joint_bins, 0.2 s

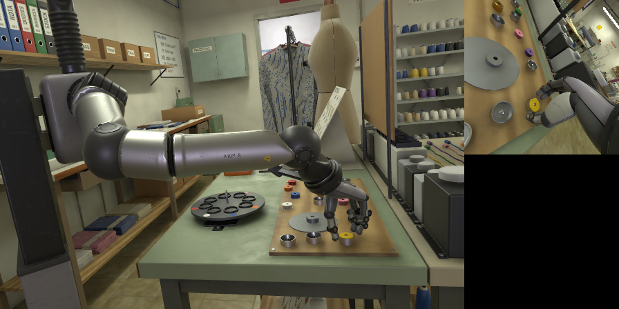R joints 141 113 42 78 -93 -52 -23, 376 -580 23, 0 0 -100, 99 -14 0, 36, tips 12 16 105, 19 64 106, 6 64 105, -9 34 55. Torso joints 805. Base. Camera -76 -975 304, 49 85 -20, 85 -52 -11

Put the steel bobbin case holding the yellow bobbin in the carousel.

129 127 125 126 129 131 127 110 128 130 128 128 126 128 128 126 128 128 128 128 128 128 128 128
